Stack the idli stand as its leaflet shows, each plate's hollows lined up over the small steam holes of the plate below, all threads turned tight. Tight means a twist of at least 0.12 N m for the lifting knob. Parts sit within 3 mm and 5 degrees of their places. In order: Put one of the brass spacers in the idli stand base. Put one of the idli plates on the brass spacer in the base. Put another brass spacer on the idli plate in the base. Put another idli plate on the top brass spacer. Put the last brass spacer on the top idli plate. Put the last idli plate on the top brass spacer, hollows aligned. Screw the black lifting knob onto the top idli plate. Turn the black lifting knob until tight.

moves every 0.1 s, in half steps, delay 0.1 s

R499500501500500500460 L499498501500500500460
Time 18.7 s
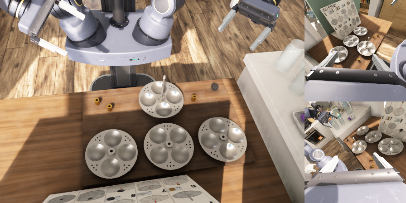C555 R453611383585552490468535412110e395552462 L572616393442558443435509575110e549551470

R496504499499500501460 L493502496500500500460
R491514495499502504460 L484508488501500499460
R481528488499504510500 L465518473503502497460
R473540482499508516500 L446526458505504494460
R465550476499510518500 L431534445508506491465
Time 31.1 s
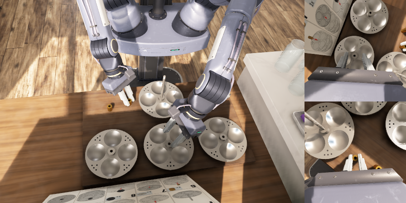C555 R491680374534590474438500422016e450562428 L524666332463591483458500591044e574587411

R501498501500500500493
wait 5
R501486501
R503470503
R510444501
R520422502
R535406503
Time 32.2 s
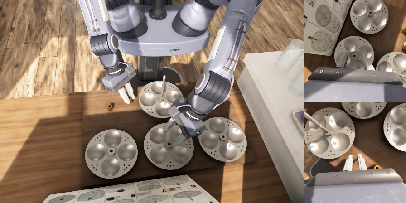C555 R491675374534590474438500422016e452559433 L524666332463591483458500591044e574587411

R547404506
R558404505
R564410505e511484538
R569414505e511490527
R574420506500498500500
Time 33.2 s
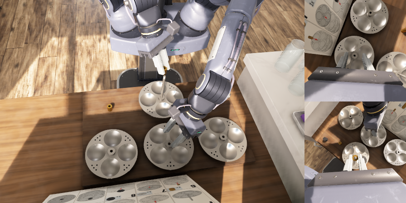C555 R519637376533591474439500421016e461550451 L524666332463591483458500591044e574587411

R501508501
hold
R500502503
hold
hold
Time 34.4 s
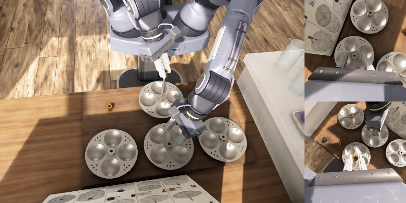C555 R520641376534590474439500421016e462550449 L524666332463591483458500591044e574587411

R500506503
hold
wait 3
R500500500
R499504501
R499508501
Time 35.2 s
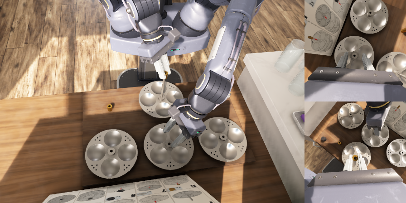C555 R520642376534590474439500421016e462551448 L524666332463591483458500591044e574587411

R500510503
R501510501
hold
hold
hold
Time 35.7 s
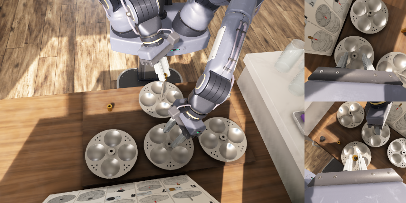C555 R520645376534591474439500421016e463551447 L524666332463591483458500591044e574587411

R500508503 L500502503
R500522503 L500508500
R500542503 L500518500
R500560503 L500526500
R500574503 L500532503
R500580503 L501532501
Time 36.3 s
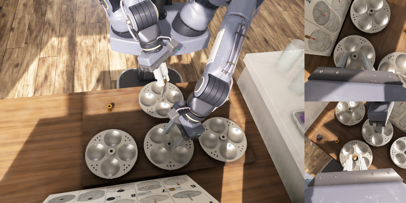C555 R520653376534591474439500421016e465552443 L524670331463591483458500591044e573589410

R500568503 L501528501
R500550503 L500522503
R500532503 L500514503
R499518501 L500508503
R500508500 L500504503
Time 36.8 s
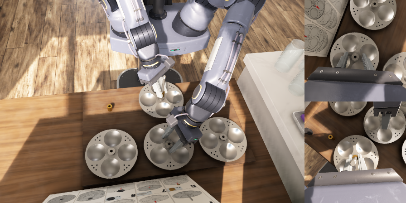C555 R520669376534590474439500421016e470557433 L524677331463591483458500591044e573592408

hold
hold
R500500503500500500522 L501498501499500501470
hold
L501498501500500500500
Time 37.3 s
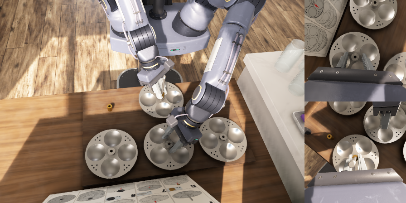C555 R520670376534590474438500421016e470557432 L525678331462591482458500591044e574592408

L499498501
hold
hold
hold
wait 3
R493490507 L500486503
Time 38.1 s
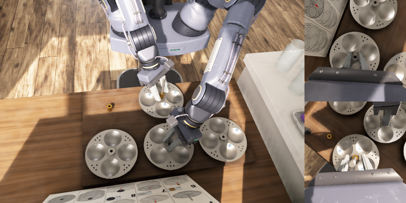C555 R520670376534590474439500421038e470557432 L524677331462591483458500591022e574592408

R482482513 L500468503
R462468522 L500438503
R444458527500502500500 L499416504
R423458521500508500500 L499398507
R407466511500512500500 L499392510500498500500
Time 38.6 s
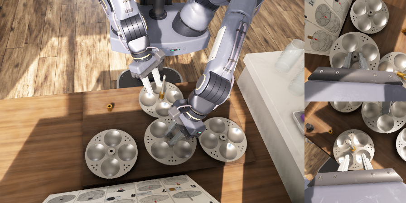C555 R511663380534590473438500422038e463554440 L524664332462591483458500591022e573587411

R401486492501514501500 L500392511500494500500
R400504475501514501500 L498388517500494500500
R405522460500514503500 L498390526500494500500
R412528456499512501500 L497398535500494500500e507460537
R422534457500510500500 L494410553500494500500e513454548
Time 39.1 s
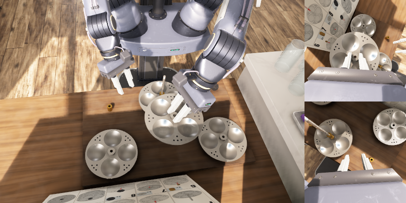C555 R486663374529591470428500430038e452553445 L524636336463591481453500589022e572575420

R434534462500508500500 L492428570500496500500
R454530476499506501500e478520465 L491462588500496500500
R474522487 L490500601500494500500
R490512496 L489530605500494500500
R500504500 L490542601500496500500
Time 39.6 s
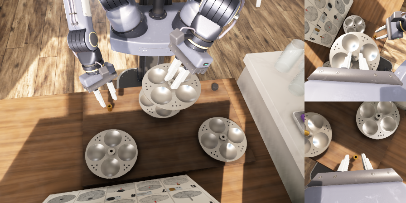C555 R473671367528591468425500434038e446558437 L521626357465591478449501586022e577561436

L491544591
R501500501 L492544578503498500500
L494538553
L498528528
L500516511
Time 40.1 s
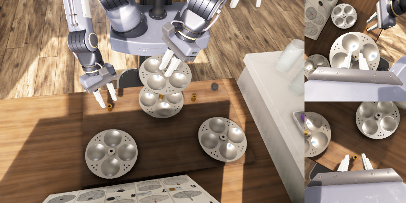C555 R473672367528591468425500434038e446559436 L519637375465591478447500585022e580555448

L500506506
L500502503
hold
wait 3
L501500501
L501504501499498501500
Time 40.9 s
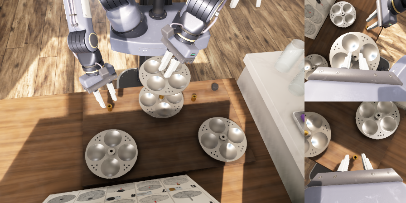C555 R473672367528591468425500434038e446559436 L518639376465591479447500585022e580555448

L501508501
L500508503
L500508503
L500506503
L501502501
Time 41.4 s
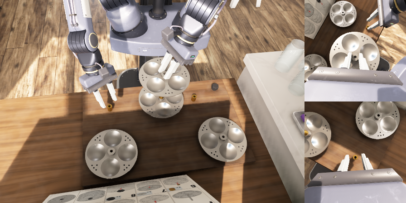C555 R473672367528591468425500434038e446559436 L518642376465591478447500585022e580555447

L501500501
hold
hold
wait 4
L501502501
L503508503
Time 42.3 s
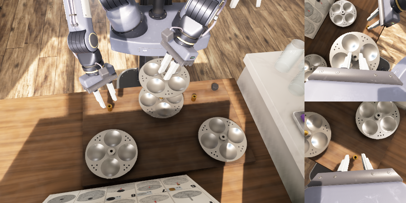C555 R473672367528591468425500434038e446559436 L518642376465591478447500585022e580555447

L502510504
L500508503
L500504503
hold
L501498501
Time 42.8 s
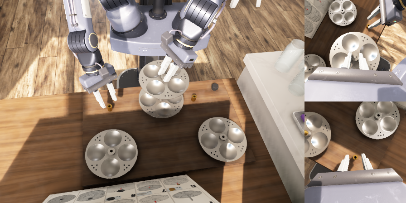C555 R473672367528591468425500434038e446559436 L518645376465591478447500585022e580556446

hold
R500500503 L501500501
R500504503 L501510501
R500510503 L501524501
R501520501501500499500 L501548501
R501528501 L502568504
R501530501 L502572504e492522462
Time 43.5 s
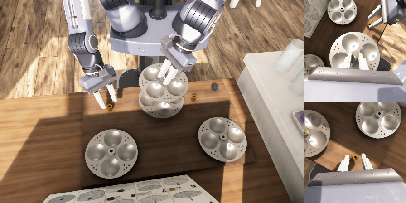C555 R473674367528591469425500434038e446560434 L518650376465591478447500585022e579557444

R502528504 L500562503e492522465
R500518503 L501540501e494516475
R501510501 L503522503e495510485
R501504501 L503508503e498504493
Le498502496
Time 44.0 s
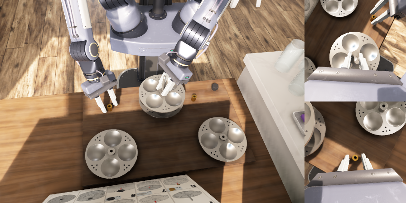C555 R473680367528591469425501434038e444563430 L518664376465591478447500585022e577561436

hold
R501498501500500500471 L500498503499500499522
hold
L500498503500500500500
hold
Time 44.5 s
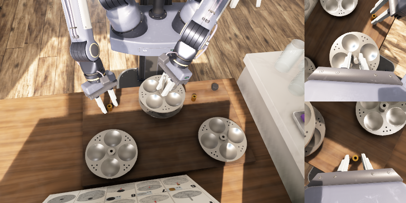C555 R473681367528591469425501434038e444563429 L519665376465591477447501585022e576561436

hold
hold
hold
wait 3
R506488503 L510492504
R513474504 L523482508
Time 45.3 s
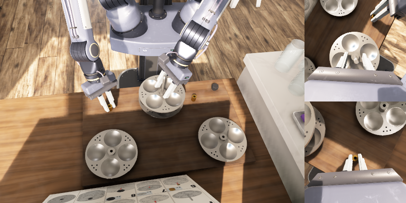C555 R473681367528591469425501434017e444563429 L519665376465591478447500585044e576561436

R529452508 L547472503
R546436510500498500500 L569468494
R561426511500494500500 L586476473501498499500
R570424514500492500500 L589486455
R574424515500490500500 L586500441501498499500
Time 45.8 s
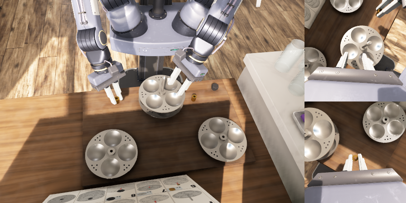C555 R482668369529591469426501432017e451557438 L532659374466591478446500584044e585559442

R575424516500488500500 L583508433503496497500e533532468
R575426516500488500500 L579512428
R580428518500488500500 L577516424500496497500
R581430516500488500500 L574518427500496497500
R580434518500488500500 L574520427501494496500
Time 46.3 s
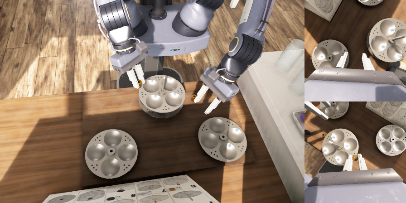C555 R502649373532591472433500426017e456552448 L554661356467592478444500583044e593567434

R575446516500490500500 L570522431
R566462515 L559524440
R543488510 L541522459
R521508506 L525518477
R506514503 L508510491
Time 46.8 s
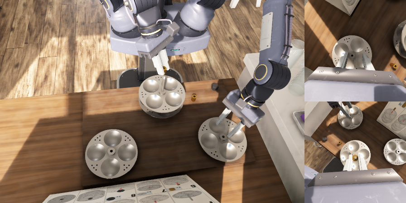C555 R519637376533591474438500421017e461550451 L570667340470593479442500582044e597578423

R501506501
R499502501
L499498501
hold
hold
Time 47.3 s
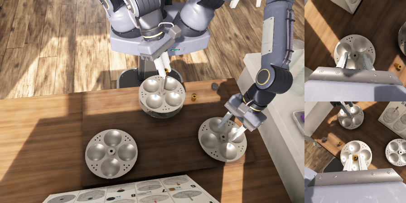C555 R520640376533591474438500421017e462550450 L571669339470593478442500581044e597580422

hold
hold
hold
R497500503 L497498503
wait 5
R500502500
R500506500
R500508503
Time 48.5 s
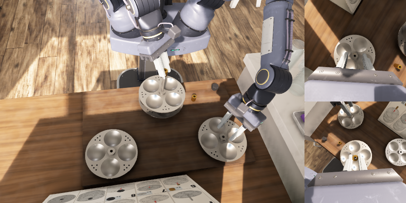C555 R520640376533591474438500421017e462550449 L571669339470593478442500581044e597580422

R500510503
R500510503
hold
hold
hold
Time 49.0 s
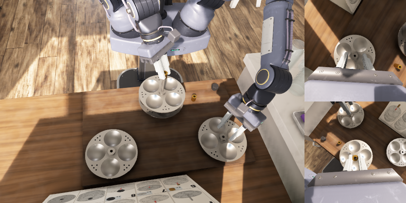C555 R520643376533591474438500421017e463551448 L571669339470593478442500581044e597580422

R499500501
R499506501
R500510503
R500510503
R500506500
hold
